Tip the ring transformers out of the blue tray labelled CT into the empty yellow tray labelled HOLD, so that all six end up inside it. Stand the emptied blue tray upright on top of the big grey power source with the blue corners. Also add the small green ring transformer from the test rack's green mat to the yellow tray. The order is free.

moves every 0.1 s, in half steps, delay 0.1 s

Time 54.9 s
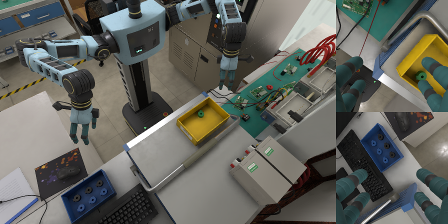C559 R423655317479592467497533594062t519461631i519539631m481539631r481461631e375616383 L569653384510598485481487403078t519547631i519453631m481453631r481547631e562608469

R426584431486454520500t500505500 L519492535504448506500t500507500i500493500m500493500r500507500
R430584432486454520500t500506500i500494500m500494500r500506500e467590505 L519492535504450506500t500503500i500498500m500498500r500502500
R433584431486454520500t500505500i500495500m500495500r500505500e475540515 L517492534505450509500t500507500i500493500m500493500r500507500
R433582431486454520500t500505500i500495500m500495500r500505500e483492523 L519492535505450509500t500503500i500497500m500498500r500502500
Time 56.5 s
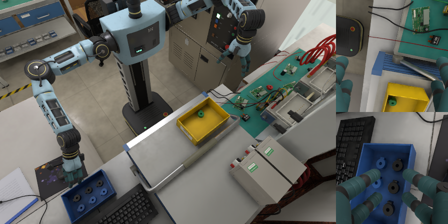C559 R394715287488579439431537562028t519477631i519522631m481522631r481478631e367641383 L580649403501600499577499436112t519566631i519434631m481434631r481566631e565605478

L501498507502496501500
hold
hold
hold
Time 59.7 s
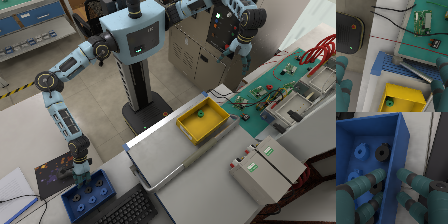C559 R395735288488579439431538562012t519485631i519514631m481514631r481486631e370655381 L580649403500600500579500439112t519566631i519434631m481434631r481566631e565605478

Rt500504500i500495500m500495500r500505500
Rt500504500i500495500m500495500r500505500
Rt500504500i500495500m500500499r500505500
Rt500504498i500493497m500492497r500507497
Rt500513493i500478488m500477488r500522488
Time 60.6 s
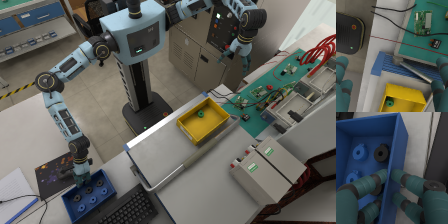C559 R395735288488579440431537562000t519491630i519506630m481507630r481493631e370655381 L580649403500600500579500439112t519566631i519434631m481434631r481566631e565605478

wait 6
R501488503
R498478504
R498458504
R497436503499500497500
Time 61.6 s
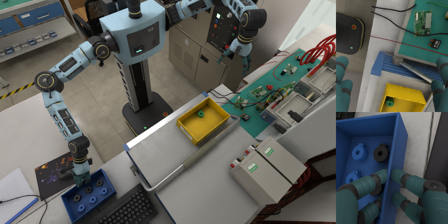C559 R395734288488579440431537562000t519491630i519506630m481507630r481493631e370654381 L580649403500600500579500439112t519566631i519434631m481434631r481566631e565605478

R497408501502498496500
R496384500503498493500
R498364499505498489500
R501354498508498484500
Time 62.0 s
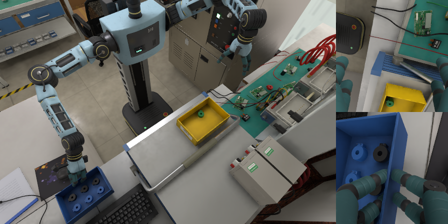C559 R395720288490580441431537562000t519491630i519506630m481507630r481493631e368646382 L580649403500600500579500439112t519566631i519434631m481434631r481566631e565605478

R505350498511498476500
R512350497514498469500
R525356503516498465500
R540366509517496464500
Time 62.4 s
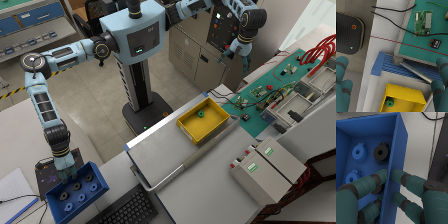C559 R396698287499584446435541564000t519491630i519506630m481507630r481493631e366634385 L580649403500600500579500439112t519566631i519434631m481434631r481566631e565605478

R561384521515496467500
R579402534514496469500
R600422546514498474500e501522494
R613434556514498475500
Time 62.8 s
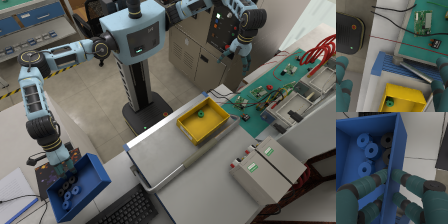C559 R405681290515587453442546567000t519492630i519506630m481507630r481493631e366631386 L580649403500600500579500439112t519566631i519434631m481434631r481566631e565605478

R624442561514500480500
R626448565514498480500
R624450566514500480500
R622450565512500479500
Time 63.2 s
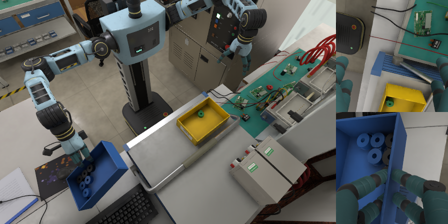C559 R424673299524589460446546571000t519492630i519506630m481507630r481493631e367637384 L581649403500600500579500439112t519566631i519434631m481434631r481566631e565605478

R622448565512500479500
R625446564512500479500m500467476r500536471
R628446566514498480500
R630448567514498480500
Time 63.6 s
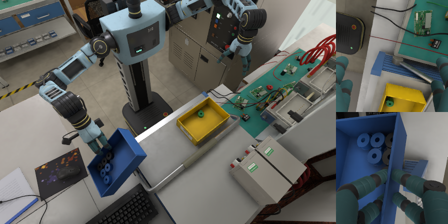C559 R442666309533588467452546574000t519492630i519506630m481507630r481493631e374652376 L580649403500600500579500439112t519566631i519434631m481434631r481566631e565604478

R629450568514498480500
R627452569514498480500
R624454570514498480500
R623456572514500480500
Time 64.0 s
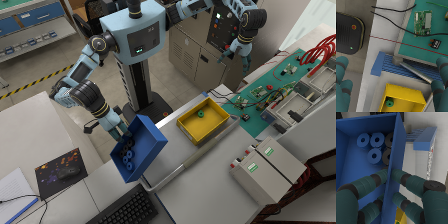C559 R463658319542587474456545578000t519492630i519506630m481507630r481493631e388657368 L581649403500600500579500439112t519566631i519434631m481434631r481566631e565604478

R623458572515500478500e577500472
R624458575513500477500e575494475
R622460574515498476500e575496480
R622460574515498476500e587500483
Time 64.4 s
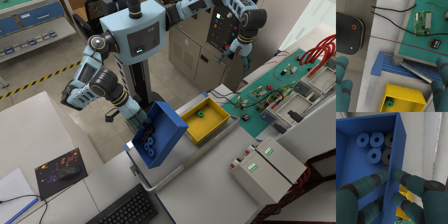C559 R482652330551584480461543581000t519492630i519506630m481507630r481493631e401658363 L581649403500600500579500439112t519566631i519434631m481434631r481566631e565605478

R622462574515498476500
R621464576515500476500
R621468578516500474500
R620476579517500473500
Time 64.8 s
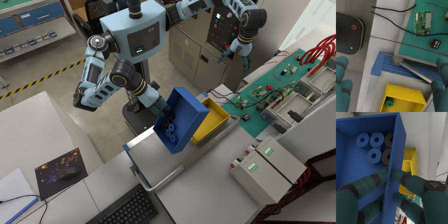C559 R502647341561579488465540585000t519492630i519506630m481507630r481493631e414658361 L581649403500600500579500439112t519566631i519434631m481434631r481566631e565605478

R616486582521500470500
R613496585522498466500
R607504583523500464500
R602510580526500463500
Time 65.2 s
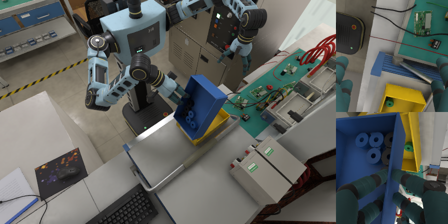C559 R520645354572570496471535589000t519492630i519506630m481507630r481493631e426660362 L581649404500600500579500439112t519566631i519434631m481434631r481566631e565605478

R589514570525500465500
R574514559521500468500
R553512542516500474500
R536510528511500481500
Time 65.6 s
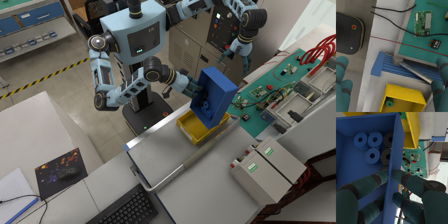C559 R535647365582557504476528593000t519492629i519506630m481507630r481493630e433666365 L581649404500600500579500439112t519566631i519434631m481434631r481566631e565605478

R519506516
Rt500521487m500467477r500536470
hold
R498498504499500497500
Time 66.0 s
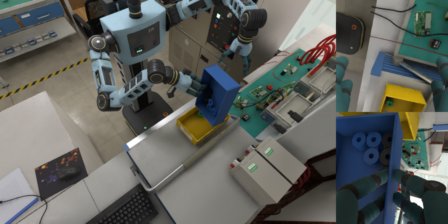C559 R539648367585552507478525594000t519492629i519506630m481507630r481493630e434670366 L581649404500600500579500439112t519566631i519434631m481434631r481566631e565605478

R497498503
hold
R497498501499500497500
R499500502503500495500
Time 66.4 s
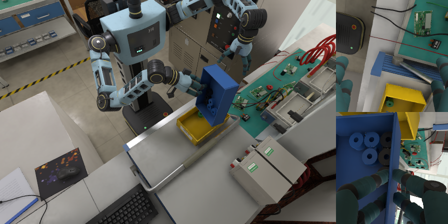C559 R539648367586551506478525594000t519493629i519507630m481507630r481493630e434670367 L581649404500600500579500439112t519566631i519434631m481434631r481566631e565605478

R503502503505500489500
R506504505510500483500
R508508506516500474500
R510508507521500470500e492556527
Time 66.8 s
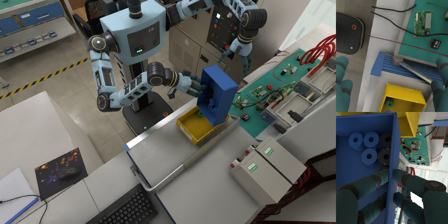C559 R540648368588546508479523595000t519493629i519507630m481507630r481493630e434672367 L581649404500600500579500439112t519566631i519434631m481434631r481566631e565605478

R508508506524500467500
R505506503524500467500
R503504499524500467500
R497502497524500467500t500520489i500466474m500466475r500535471
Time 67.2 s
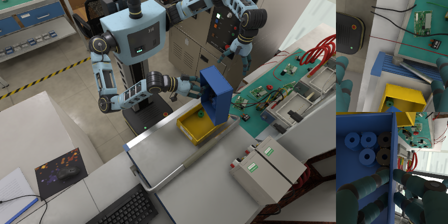C559 R541649368595530513482514597000t519493629i519507630m481507630r481494630e432681371 L581649404500600500579501439112t519566631i519434631m481434631r481566631e565605478

R492502494522500466500
R488502492522500466500
R486500491521500468500
R488500492518500475500t500519489i500465473r500535472
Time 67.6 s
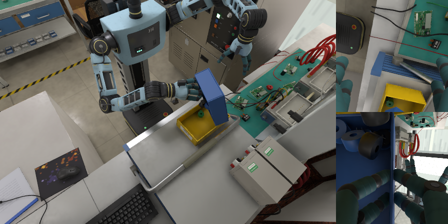C559 R541649367598511516483504598000t519493628i519507630m481507630r481494630e429689377 L581649404500600500579501439112t519566631i519434631m481434631r481566631e565605478

R491500496513502482500
R493500497508502488500
hold
hold
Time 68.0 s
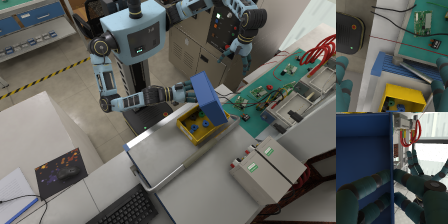C559 R540649366599500516484498599000t519494628i519507630m481508630r481494629e427694381 L581649404500600500579500439112t519566631i519434631m481434631r481566631e565605478

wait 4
R497500503
hold
R497500503t500518490i500465472m500465474
hold
hold
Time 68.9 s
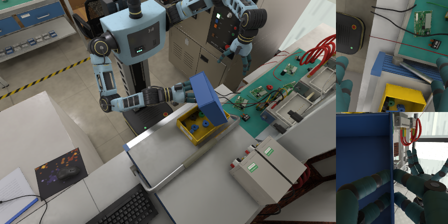C559 R539650366599499516484498599000t519493628i519507630m481508630r481494629e427694381 L581649404500600500579500439112t519566631i519434631m481434631r481566631e565605478

R495498502496500505500t500514494i500470479m500470481r500530479
R491494500493500510500t500511496i500473483m500474485r500526483
R486490498485500517500t500509497i500476486m500477487r500523486
R480486495479500526500t500508497i500478487m500479488r500521487
R476482495474500532500t500507498i500480488m500481490r500519489
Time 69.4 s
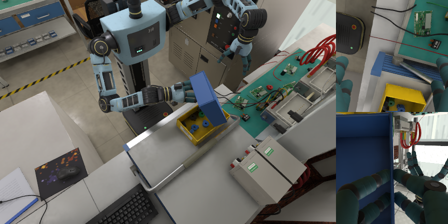C559 R538649366599504516484500599000t519493629i519507631m481508631r481494630e426692380 L581649404500600500579500439112t519566631i519434631m481434631r481566631e565605478

R472480494472500538500t500506498i500481489m500482491r500518490
R470480493469500539500t500505498m500483491r500517490
R469480490468500540500i500482490r500517491
R465482486468500540500t500505498i500483490m500484492r500516491
